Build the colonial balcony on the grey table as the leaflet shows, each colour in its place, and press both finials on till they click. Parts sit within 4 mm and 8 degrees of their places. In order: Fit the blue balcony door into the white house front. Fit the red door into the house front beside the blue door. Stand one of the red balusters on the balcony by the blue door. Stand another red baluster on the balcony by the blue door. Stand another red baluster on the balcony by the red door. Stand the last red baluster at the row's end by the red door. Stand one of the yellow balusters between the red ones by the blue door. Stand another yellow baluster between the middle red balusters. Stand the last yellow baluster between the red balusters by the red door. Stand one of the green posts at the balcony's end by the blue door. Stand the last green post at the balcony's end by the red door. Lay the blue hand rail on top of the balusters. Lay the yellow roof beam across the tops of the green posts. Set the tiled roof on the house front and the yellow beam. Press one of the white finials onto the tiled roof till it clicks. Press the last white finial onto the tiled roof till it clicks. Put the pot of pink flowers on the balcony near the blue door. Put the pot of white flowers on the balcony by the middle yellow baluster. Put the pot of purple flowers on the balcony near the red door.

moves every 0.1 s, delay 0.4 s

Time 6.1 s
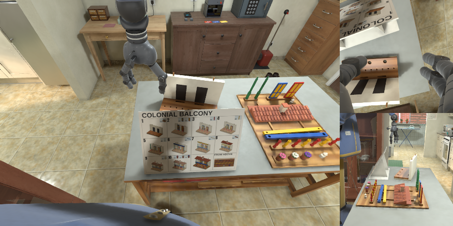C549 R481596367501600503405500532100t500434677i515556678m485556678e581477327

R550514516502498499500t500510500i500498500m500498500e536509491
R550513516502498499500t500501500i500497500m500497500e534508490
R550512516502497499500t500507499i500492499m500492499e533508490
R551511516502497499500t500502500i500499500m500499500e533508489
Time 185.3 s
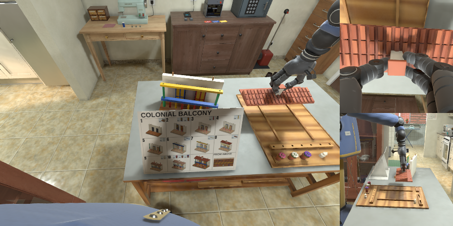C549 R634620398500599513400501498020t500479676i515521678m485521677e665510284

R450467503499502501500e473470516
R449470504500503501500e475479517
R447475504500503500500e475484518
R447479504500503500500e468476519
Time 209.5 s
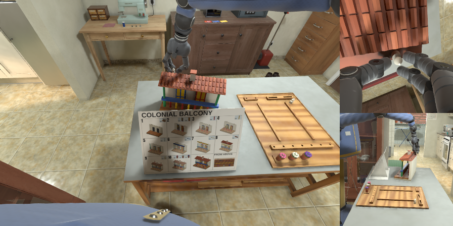C549 R505617428488597519408482535020t500477676i515523678m485516676e595514340

R505468499m500501500
R513469498
R525479497
R536492498e523495490
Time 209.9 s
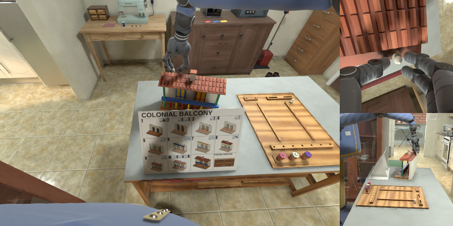C549 R505613428488597519408482535023t500477676i515523678m485521678e595511339

R546502498e530500488
R552507498e536505486
R554510497e537509486
R555511497e536509485
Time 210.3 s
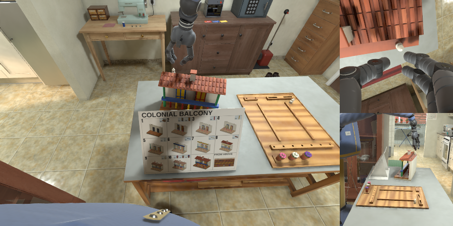C549 R513603428488597519408482535023t500476676i515523678m485522678e603506335

R554512497500500499500
R553511498
R553511498
R554512497e529509484
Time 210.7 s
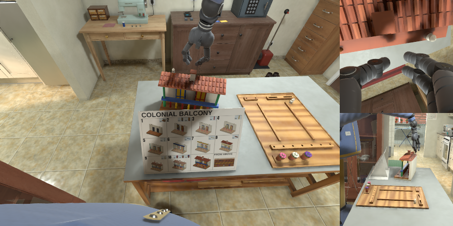C549 R535607427487597519408481535024t500476676i515523678m485522678e618508328

R553513497e527507483
R553512497
R554512498
R553512498
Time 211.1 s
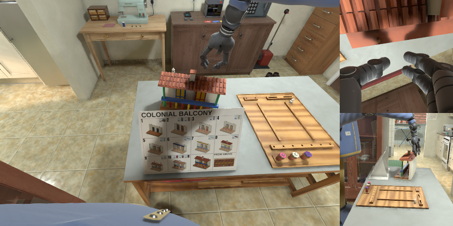C549 R558612426488597519408482535024t500476676i515523678m485522678e632511320

R554513497500500499500e521509485
R553512497e519507485
R554510498e518508485
R553512497e517512487
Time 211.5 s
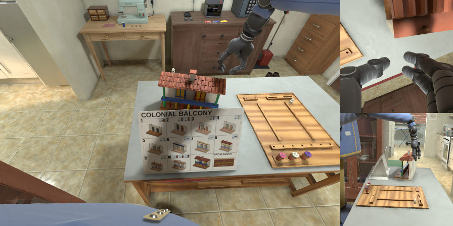C549 R582618426488598519408482535024t500476676i515523678m485522678e643515313

R554512498e515511488
R554512497e514510488
R553511497501500499500e512511491
R554512497e511511492
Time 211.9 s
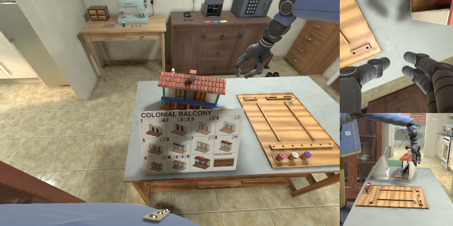C549 R605624425488598518408482535024t500476676i515523678m485522678e651518306

R553512498
R554512497
R553512497
R553512497
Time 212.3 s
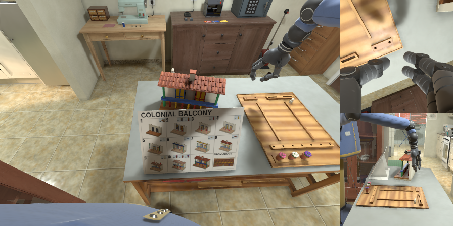C549 R628629424488598519408482535024t500476676i515523678m485522678e657521301

R553513497500500498500e500512503
R553514497e497512507
R553514498e496516509
R552516498e495521511
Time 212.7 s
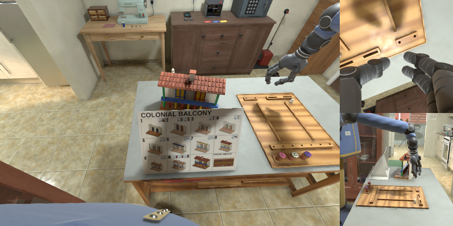C549 R652635423488597519408482535024t500476676i515523678m485522678e660526298

R547521497e493523513
R542524497
R531525499
R520525499
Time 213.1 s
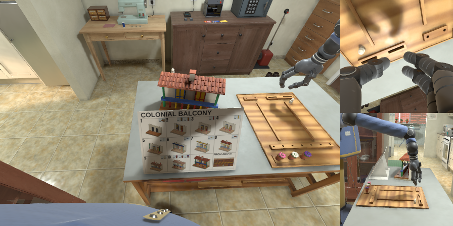C549 R675642422489598519408483535024t500476676i515523678m485522678e660531300

R509521498
R502514499
R498506499
hold
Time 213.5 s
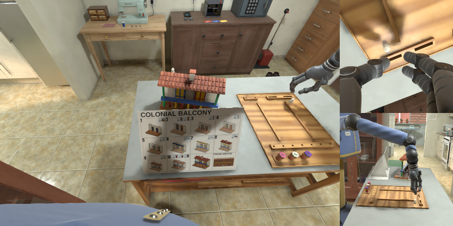C549 R691652422489598519408483534024t500476676i515523678m485522678e657540305

hold
R499498499
R499500499
R498509499
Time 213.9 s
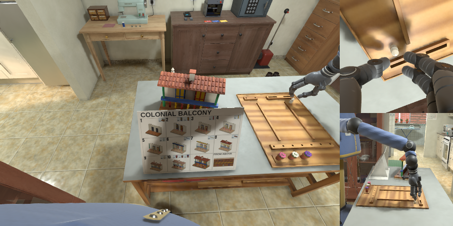C549 R693658422490598519408484535024t500476676i515523678m485522678e657543305

R498518499500501500500
R498520499
R498515498
R499506499
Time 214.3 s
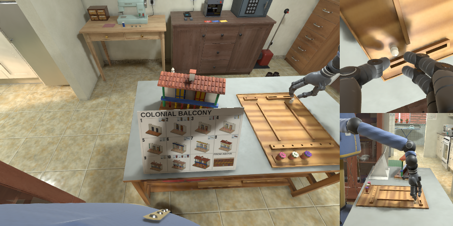C549 R693659422490598519408484535024t500476676i515523678m485522678e657544306

R499500498
hold
hold
hold
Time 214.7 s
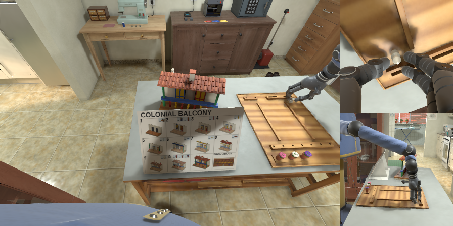C549 R693667421490598519408484535024t500476676i515523678m485522678e656548306

hold
R497498499
R497497499
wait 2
Ri500499500
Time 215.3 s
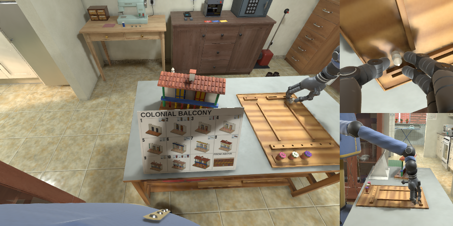C549 R693667421490598519408484535024t500476676i515523678m485522678e656548306

Rt500505500i500495500m500496500
hold
Ri500495500m500496500
Rt500505500i500495500m500496500
Ri500495500m500496500
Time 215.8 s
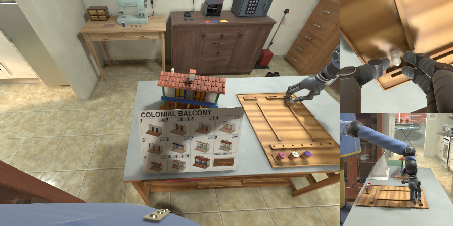C549 R693667421490598519408484535021t500477676i515521678m485522678e656548306

Rt500504500i500495500m500496500
Rt500499500i500499500m500495500
Rt500499500
Rm500495500
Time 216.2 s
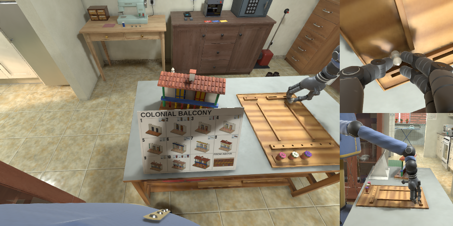C549 R693667422490598519408484535010t500484676i515516678m485516678e656548306

Rm500495500
Rm500495500
Rt500506498i500495498m500497499
Rt500514494i500488495m500493495
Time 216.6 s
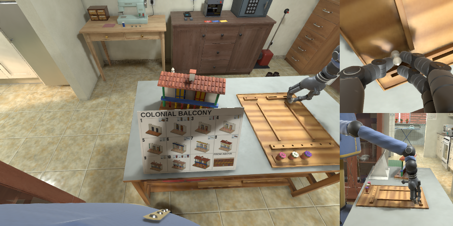C549 R693666422490598519408484535008t500483677i515515679m485511678e656548306

Rm500493496
Rt500512495i500487495m500494497
R498496499i500486495
R498490499m500497499
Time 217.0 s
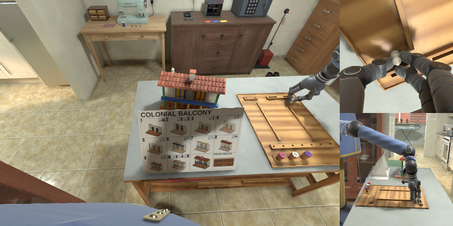C549 R693666421490598519408484535001t500486676i515514678m485506676e656548306

R498481499t500512495i500484494m500496499
R491474498m500496498
R481471498t500514494i500483493m500495498
R469471497
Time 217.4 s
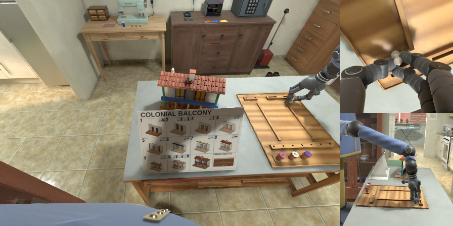C549 R692665421490598519408484535000t500488675i515514678m485502674e656547306

R459469497t500515493i500481492m500494497e505478491
R453469496
R452468496t500516493i500480492m500494497
R451469497t500517492i500479491m500493497
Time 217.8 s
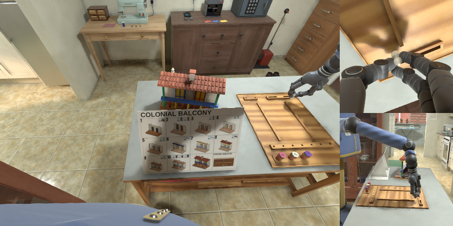C549 R686654421490598519408484536000t500488675i515514678m485501674e660539301

R451470497
R451471497e497484499
R450472497e495484501
R450472497e494487503
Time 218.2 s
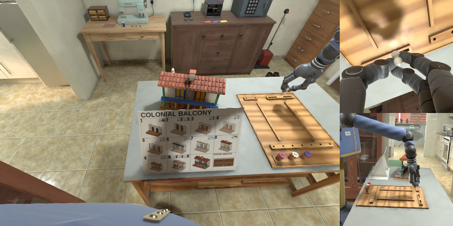C549 R666642420491598520408484536000t500489675i515514678m485500674e663529296

R449474497e493489505
R449475498e492489506
R448476498e491490507
R447476497e489489509
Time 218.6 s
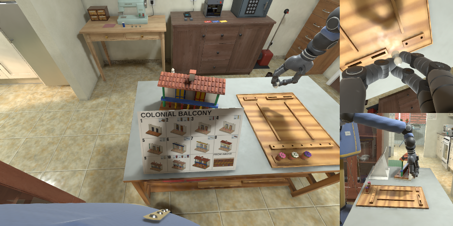C549 R646631419491598520408484536000t500489675i515514678m485500674e662521294

R447477498
R447478498
R447479498
R447479498e485491513
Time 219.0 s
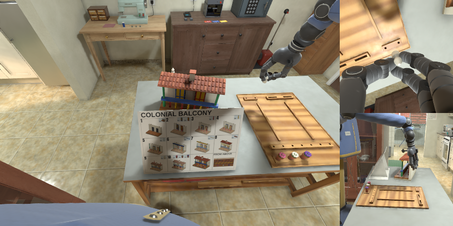C549 R624621418490598520408484536000t500489675i515514678m485500674e659515296

R447480498e483489514
R446481497e481489515
R446481498500500500500
R447482499
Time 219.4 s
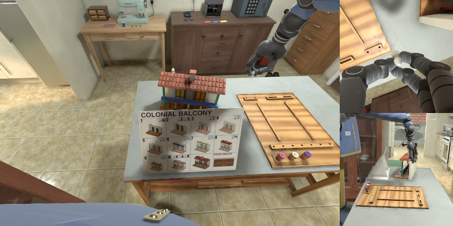C549 R602613418490598520408484536000t500489675i515514678m485500674e653511301

R447485499i500478490
R450490499e478496518
R457496499e480498516
R465504500e484504515
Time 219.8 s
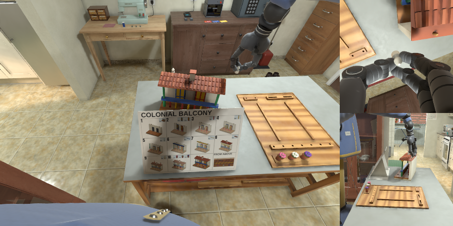C549 R580605417491598520408484536000t500489675i515514678m485500674e645506307

R472513501e488510514
R480517501
R490515501
R497508500
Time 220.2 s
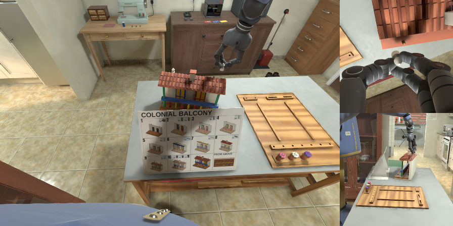C549 R563603417491598520408484536000t500489675i515514678m485500674e636504314

R499503499
hold
R498499499
hold
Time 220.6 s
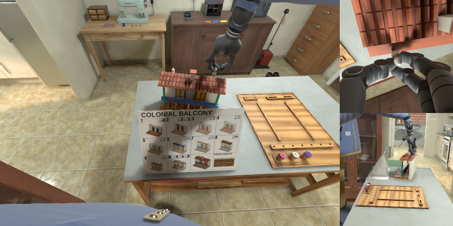C549 R558610417490598519408484536000t500489675i515514678m485500674e634507317

hold
hold
R499499500
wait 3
R499500499
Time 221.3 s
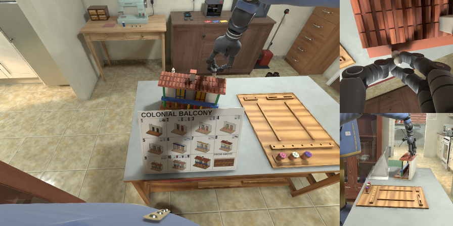C549 R558610417490598520408484536000t500489675i515514678m485500674e634508317

R500502499500500501500
R501504499500500502500
R501505499
R500504499
R499504499
R498504499i500477489
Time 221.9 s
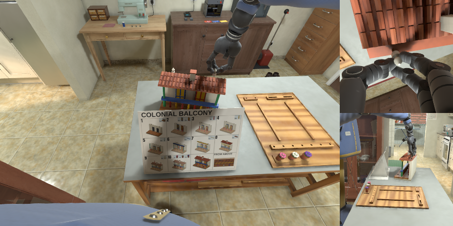C549 R558612417489597519408482536000t500489675i515514678m485500674e636509317

R499505499
R499505500
R499505500
R498504499
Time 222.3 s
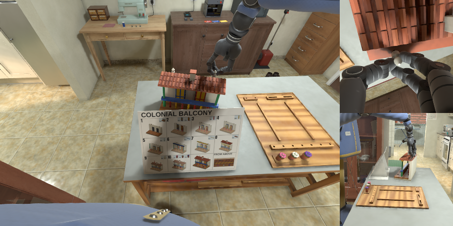C549 R558614417488597519408482536000t500489675i515514678m485500674e636511317

hold
R499499499
R499499500t500516493
hold
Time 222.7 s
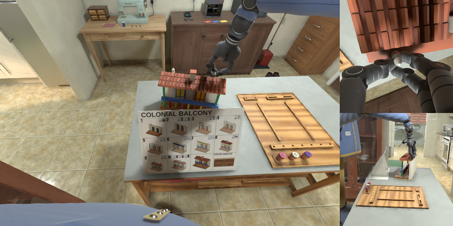C549 R558616417488597519408482536000t500489675i515514678m485500674e636512318

hold
hold
hold
R499502499
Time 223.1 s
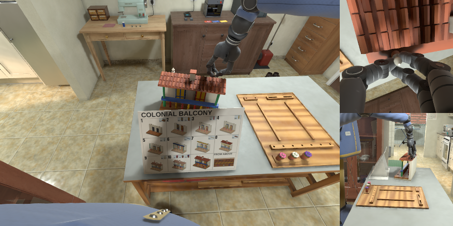C549 R558616417488597519408482536000t500488675i515514678m485500674e636513318

R499504499
R499506499
R498508500
R498510500
Rt500518490i500480492m500493496
R499510499
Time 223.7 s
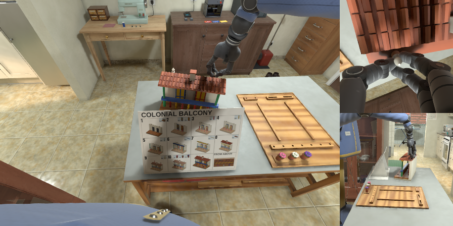C549 R559617418488597520408482536000t500489675i515514678m485500674e637513318

R499509499
R498504499
R498499499
R498496499
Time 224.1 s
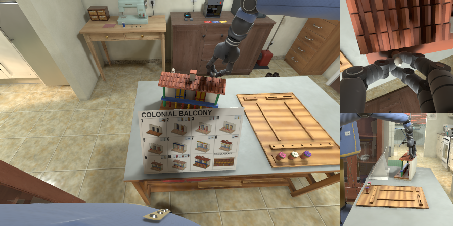C549 R559617418488597520408481536000t500490674i515514678m485500674e637514319

R498495499
R498495499
hold
hold
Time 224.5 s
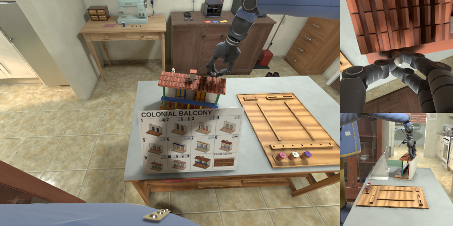C549 R558617417488597519408482536000t500489674i515514678m485500674e637513318

R499498499
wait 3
R499499499
hold
hold
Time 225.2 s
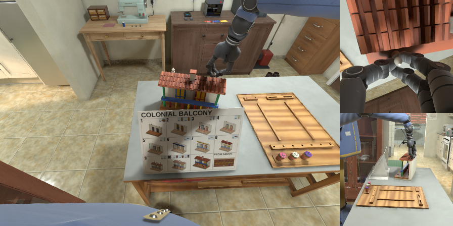C549 R558617417488597519408482536000t500489675i515514678m485500674e637513318

hold
Rt500513494i500486495m500496498
Rt500503499i500496499m500499500
Rt500498500i500501500m500502500
Rt500497500i500502500m500503500
Rt500496500i500503500m500504500
Rt500495500i500504500m500506501
Rt500489500i500508499m500516502
Rt500492501i500506499m500516503
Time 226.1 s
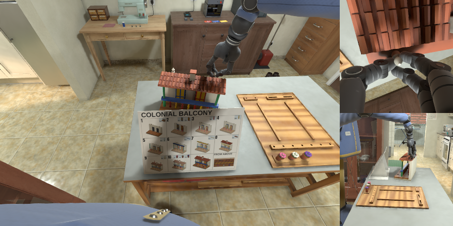C549 R558617417488597519408482536000t500487675i515516679m485501674e637513318

Rt500496501i500503499m500513502
Ri500499500m500507502
R498496500i500499500
R498490500
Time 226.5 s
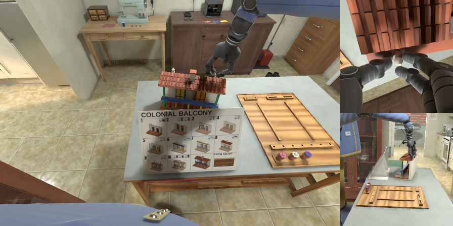C549 R558617417488597519408482536019t500477675i515523678m485515676e637513318

R499484499
R499481499t500499500
R499483499
R498490499
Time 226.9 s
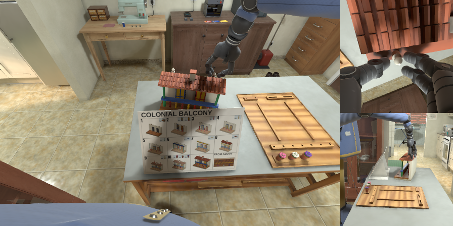C549 R558615417488597519408482536023t500477676i515523678m485521678e636512317

R498496499
hold
R499498500
hold
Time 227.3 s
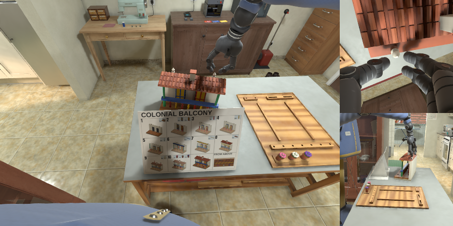C549 R558609417488597520408482536023t500476676i515523678m485522678e636510317

Rt500499500i500501500m500502500
R502498494t500496500i500504500m500505500
R508496485
R517494474500500499500e519495482
R524493463499500498500
R528495457499501498500
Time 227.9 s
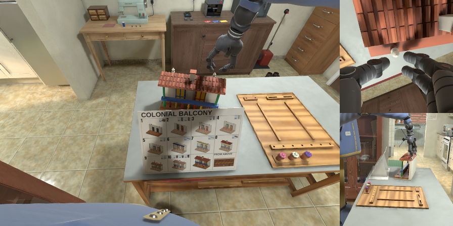C549 R559609417488597519408482536025t500475676i515523678m485523678e637509316

R531499455498501497500
R531504457498500497500e526495469
R530508458498500496500e520483468
R531512457497501496500e519487469
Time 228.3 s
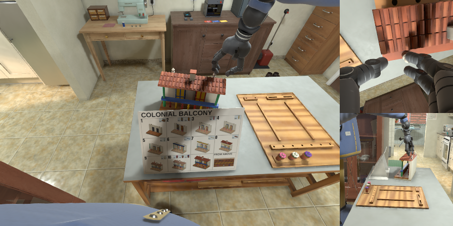C549 R567607405490598519408484536032t500472676i515526678m485526678e648507305

R531514458497501496500e521498471
R531518459498501496500e523508472
R530520460498501496500e524511472
R529523459e524514470
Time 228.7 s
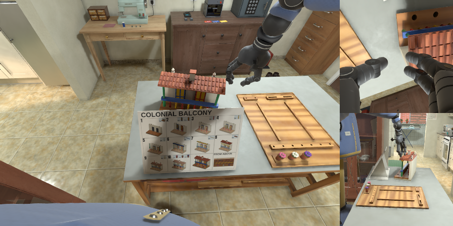C549 R580610387495598518408488537032t500472676i515526678m485526678e657502291

R528523461498500498500
R527524461498500497500
R527526461
R526527462499501498500e522519467
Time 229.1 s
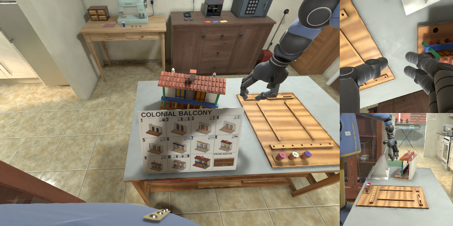C549 R594618370500599516408494538032t500472676i515526678m485526678e668506279

R527527461e521519464
R526527462499500498500e520519464
R526528461e520523461
R525527463e517523462
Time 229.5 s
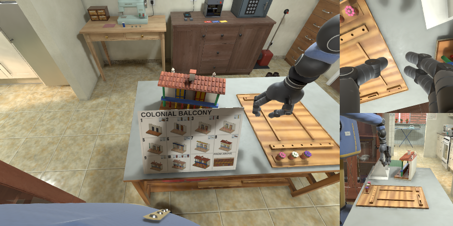C549 R607629353502599514408497539032t500472676i515526678m485526678e677513265

R525527464500501498500e518530460
R521524469
R516523475
R509519486499500499500
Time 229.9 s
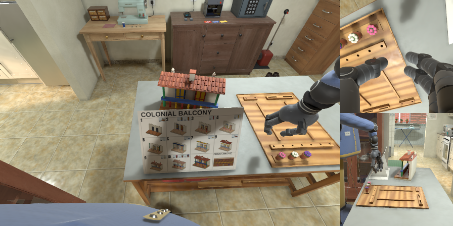C549 R618641337504599514408498539032t500472676i515526678m485526678e685521250

R503516493
R500510499
hold
hold
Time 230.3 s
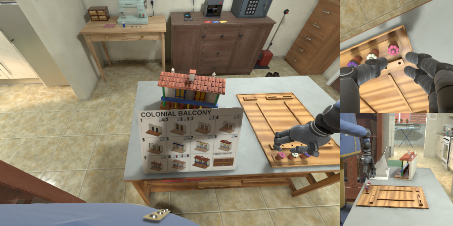C549 R627652326505599514408499540032t500472676i515526678m485526678e689531239

hold
hold
hold
hold
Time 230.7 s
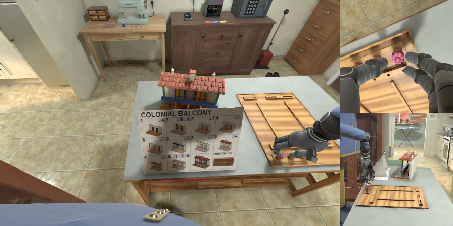C549 R627656325506599513408500540032t500472676i515526678m485526678e689533239

R498498500
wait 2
R499500500
R499508500
R498516500501500501500
